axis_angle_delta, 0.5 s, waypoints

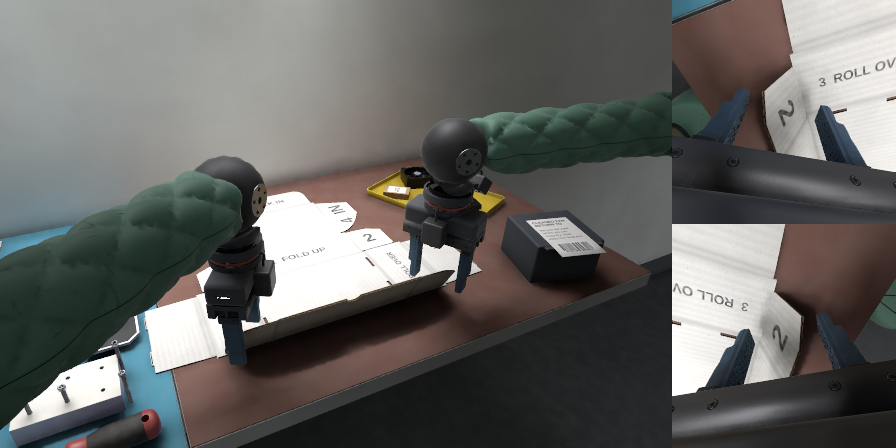R 707 94 868, 0 0 -100, -86 -51 0, 66. L 706 405 866, 0 0 -100, 87 -49 0, 70. Base. Camera 218 493 1317, 79 -36 -50, -42 -91 0

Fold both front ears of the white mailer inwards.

right position: 4.4 -0.3 0.6; rotation: -0.46 0.89 0.01 0.2; gripper: 0.0
left position: 4.4 0.3 0.7; rotation: 0.43 -0.55 -0.71 0.7; gripper: 0.0
base: 0.0 0.0 0.0
